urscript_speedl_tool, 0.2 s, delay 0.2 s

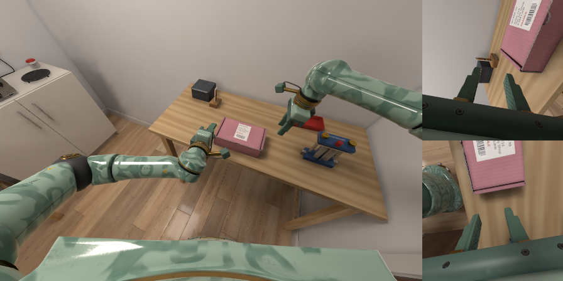R 266 410 370, -15 99 5, 34 0 94, 40. L 6 438 376, 32 31 90, -11 95 -29, 40. Base. Head 2 53. Camera 1409, 0 80 60, 100 0 0

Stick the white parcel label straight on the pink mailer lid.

speedl(in_tool([0.000, 0.000, 0.000, 0.00, 0.00, 0.00]), a=5) # right
rq_move(162) # right
speedl(in_tool([-0.098, -0.034, -0.029, 0.00, 0.00, 0.00]), a=5) # left
rq_move(163) # left
set_base([0.000, 0.000, 0.00])
set_head([0.00, 0.00])
